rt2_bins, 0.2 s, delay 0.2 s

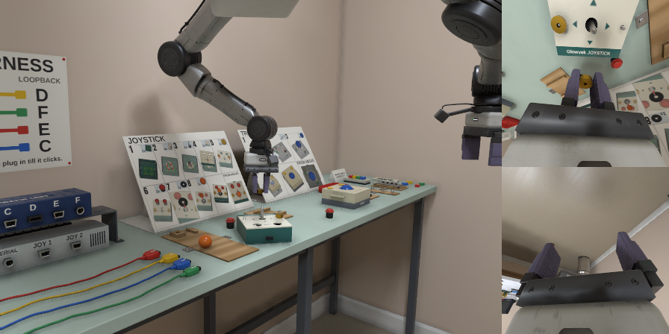R 537 87 247, 0 0 -100, 0 100 0, 94. L 40 341 122, -2 1 -100, -100 -5 2, 21. Base. Camera -45 -825 362, 5 99 -15, 100 -5 1

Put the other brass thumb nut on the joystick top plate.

0 128 128 128 128 128 128 0 118 113 116 128 128 163 220 128 128 128
